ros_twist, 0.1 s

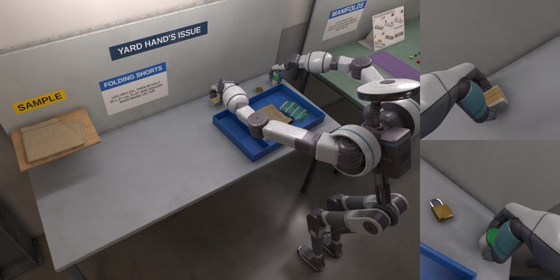R 999 -308 854, 0 0 -100, 100 3 0, 45, tips 22 22 153, 30 86 154, 6 89 154. L 1068 199 854, 1 -1 -100, -100 4 -1, 46, tips 21 -23 153, 30 -89 154, 6 -89 155. Base. Camera -302 1318 2328, 54 -42 -73, -59 -80 2

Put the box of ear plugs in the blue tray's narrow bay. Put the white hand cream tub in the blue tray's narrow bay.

right_twist: {linear: {x: 0.000, y: 0.000, z: 0.048}, angular: {x: 0.00, y: 0.00, z: 0.00}}
right_gripper: {position: 0.031}
right_thumb: {thumb_x: 0.000, thumb_y: 0.000, thumb_z: 0.000}
right_index: {index_x: 0.000, index_y: 0.000, index_z: 0.000}
right_middle: {middle_x: 0.000, middle_y: 0.000, middle_z: 0.000}
left_twist: {linear: {x: 0.000, y: -0.001, z: 0.035}, angular: {x: 0.00, y: 0.00, z: 0.00}}
left_gripper: {position: 0.031}
left_thumb: {thumb_x: 0.000, thumb_y: 0.000, thumb_z: 0.000}
left_index: {index_x: 0.000, index_y: 0.000, index_z: 0.000}
left_middle: {middle_x: 0.000, middle_y: 0.000, middle_z: 0.000}
cmd_vel: {linear: {x: 0.000, y: 0.000}, angular: {z: 0.00}}
